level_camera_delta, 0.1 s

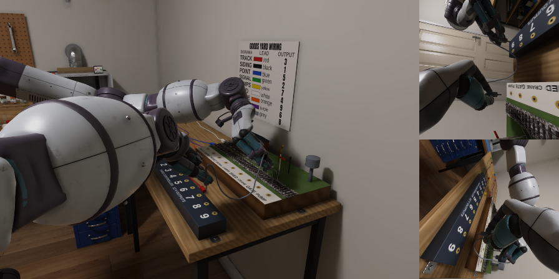R -9 320 640, 67 70 26, -31 -6 95, 0, tips 23 45 153, 25 71 155, 9 56 79. L 156 305 693, 62 69 -38, 39 15 91, 0, tips 20 -46 153, 24 -71 155, 8 -56 78. Base. Camera 445, 0 33 94, 100 -1 0

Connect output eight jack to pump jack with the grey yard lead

R501509502501503499501t504521492i502478491m500500500 L507516485500500500501t504479492i504522491m500500500 B500500500
